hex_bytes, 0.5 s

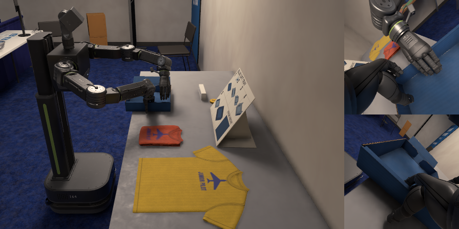R -145 788 1586, 0 100 -1, -3 1 100, 74, tips 13 -3 105, 17 84 105, 4 83 105, -11 81 102, -24 81 90. L -55 727 1636, -1 100 2, -3 -2 100, 56, tips 12 -5 105, 18 -74 105, 4 -74 105, -10 -74 102, -23 -76 91. Base. Camera 808, 0 46 89, 100 -1 0

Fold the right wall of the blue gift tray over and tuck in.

81A80F7F88008008000AD8008008008008138037FC7F180380080E80D8088187F581580D8018008008004D2800800800800800800800800800800800800800800800800800800
